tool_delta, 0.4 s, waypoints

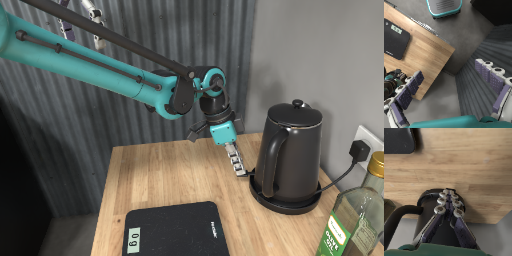R 111 471 536, 34 94 -4, 11 0 99, 0. L -267 175 666, 0 100 0, -79 0 61, 116. Camera 531, -2 54 84, 100 3 0

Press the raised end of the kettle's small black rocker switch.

R504500514500500500501 L500500500
